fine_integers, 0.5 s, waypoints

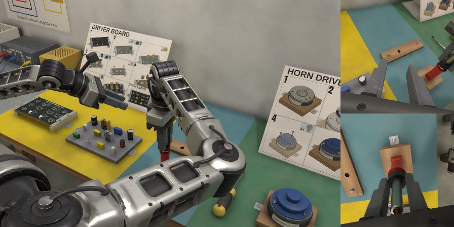R 496 -71 148, 0 0 -100, -99 -13 0, 26. L 506 93 216, 67 -49 -56, -59 -81 0, 31. Base. Camera -53 -470 691, 69 48 -55, 57 -82 1
49626,-7052,14835,23590,-20726,-26,2567,50585,9285,21562,24231,-7828,12822,3097,0,0,0

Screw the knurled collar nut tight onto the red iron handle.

49615,-7036,14951,17783,-25895,-5,1579,50626,9284,21532,24258,-7815,12823,3097,-26,-1,-1
